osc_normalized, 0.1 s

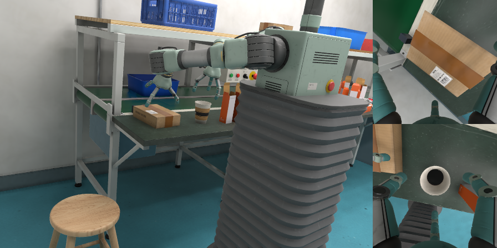R 578 -26 955, 19 6 -98, -27 -96 -11, 122, tips 0 -69 147, 60 34 147, -60 34 147. L 667 221 896, 38 4 -92, -36 -91 -19, 142, tips 0 109 127, 92 -53 131, -92 -53 131. Camera -662 987 1256, 77 -56 -29, -56 -82 12

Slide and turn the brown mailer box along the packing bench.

[0.005, -0.002, -0.009, 0.001, -0.003, 0.024, -0.73, 0.000, 0.000, 0.000, 0.000, 0.000, 0.000, 0.000, 0.000, 0.000, 0.015, -0.010, -0.002, 0.002, -0.006, -0.001, -1.00, 0.000, 0.000, 0.000, 0.000, 0.000, 0.000, 0.000, 0.000, 0.000]
